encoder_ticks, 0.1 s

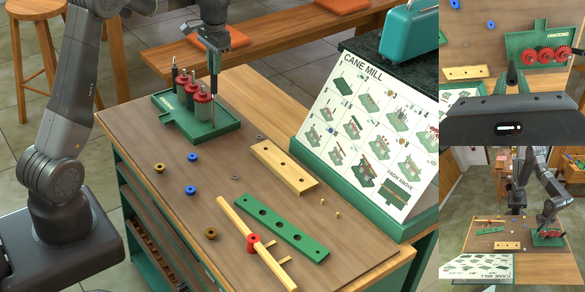R joints -21 37 62 0 81 21, 612 144 257, 0 0 -100, 0 100 0, 22. Torso joints 472. Base. Camera -90 -961 1019, 43 65 -63, 84 -54 1
1806,2465,2759,2047,2965,2291,22,472,0,0,2048

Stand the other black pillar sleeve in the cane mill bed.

1806,2480,2791,2047,2919,2291,0,472,0,0,2048
